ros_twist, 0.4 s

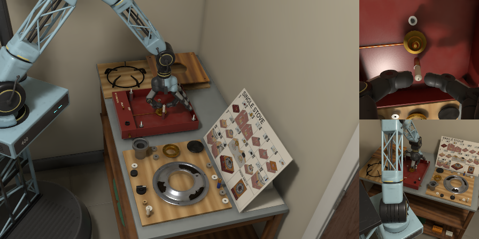R 501 477 89, 5 3 -100, 87 50 6, 16, tips 0 -21 157, 30 110 168, 0 18 159, -30 113 166. Base. Camera 999 -851 1247, -23 72 -65, 93 37 8

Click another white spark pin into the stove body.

twist: {linear: {x: 0.050, y: -0.162, z: 0.047}, angular: {x: -0.02, y: 0.01, z: -0.06}}
gripper: {position: 0.023}
thumb: {thumb_x: 0.000, thumb_y: -0.008, thumb_z: 0.001}
index: {index_x: 0.000, index_y: 0.021, index_z: -0.017}
middle: {middle_x: 0.000, middle_y: 0.004, middle_z: 0.001}
ring: {ring_x: 0.000, ring_y: 0.016, ring_z: -0.014}
cmd_vel: {linear: {x: 0.000, y: 0.000}, angular: {z: 0.000}}
